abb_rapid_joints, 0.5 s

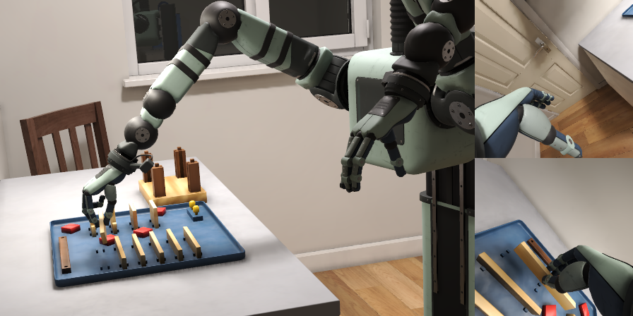R joints 128 15 4 89 13 1 -2, 622 -310 82, 2 0 -100, 96 -28 2, 4, tips 13 32 105, 18 49 106, 3 48 107, -8 34 56. L joints 156 -13 -59 121 -56 -13 -14, 437 353 265, 0 0 -100, -100 0 0, 81, tips 13 10 103, 18 -89 104, 3 -89 105, -11 -90 102. Torso joints 683. Base. Camera 1144 1218 554, -48 -85 -22, -86 50 -7
T_ROB_R: MoveAbsJ [128.0,15.3,3.7,89.1,13.2,0.9,-2.3], vmax, fine, tool0;
T_ROB_R: g_MoveTo 4.3;
T_ROB_R: Set_thumb [12.5,31.9,104.7];
T_ROB_R: Set_index [17.7,49.2,106.3];
T_ROB_R: Set_middle [2.6,48.3,106.6];
T_ROB_R: Set_ring [-8.3,33.9,56.0];
T_ROB_L: MoveAbsJ [155.7,-13.1,-59.0,120.8,-56.0,-12.6,-13.7], vmax, fine, tool0;
T_ROB_L: g_MoveTo 80.6;
T_ROB_L: Set_thumb [12.6,10.3,103.3];
T_ROB_L: Set_index [17.7,-89.0,104.3];
T_ROB_L: Set_middle [3.4,-89.5,105.3];
T_ROB_L: Set_ring [-10.5,-90.1,102.1];
Set_torso [683.1];
Set_base [0.0,0.0,0.0];

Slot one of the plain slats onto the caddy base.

T_ROB_R: MoveAbsJ [146.7,28.4,-9.9,102.4,7.7,0.7,-17.7], vmax, fine, tool0;
T_ROB_R: g_MoveTo 0.0;
T_ROB_R: Set_thumb [12.7,45.2,100.0];
T_ROB_R: Set_index [17.4,44.2,104.8];
T_ROB_R: Set_middle [3.1,42.3,104.4];
T_ROB_R: Set_ring [-8.3,34.0,55.4];
T_ROB_L: MoveAbsJ [155.7,-13.1,-59.0,120.6,-56.0,-12.7,-13.5], vmax, fine, tool0;
Set_torso [682.0];
